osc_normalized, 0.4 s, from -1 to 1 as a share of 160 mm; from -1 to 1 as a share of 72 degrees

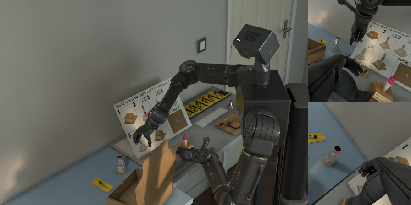R 562 -175 127, -1 0 -100, 91 -40 -1, 60, tips 13 3 104, 17 76 105, 4 76 105, -10 76 102, -23 75 92. L 349 -152 106, 0 -88 -47, -100 -1 0, 43, tips 12 -12 105, 20 -67 105, 5 -67 105, -8 -34 55, -18 -33 50. Base. Camera 313 1411 1245, 10 -87 -49, -100 -8 -6

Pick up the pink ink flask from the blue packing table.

[0.461, 0.249, -0.060, -0.002, 0.001, -0.084, -0.49, 0.000, 0.000, 0.000, 0.000, 0.000, 0.000, 0.000, 0.000, 0.000, 0.000, 0.000, 0.000, 0.000, 0.000, 0.000, 0.001, 0.002, 0.000, 0.000, 0.000, 0.000, -0.08, 0.000, 0.000, 0.000, 0.000, 0.000, 0.000, 0.000, 0.000, 0.000, 0.000, 0.000, 0.000, 0.000, 0.000, 0.000, 0.000, 0.000, 0.000]
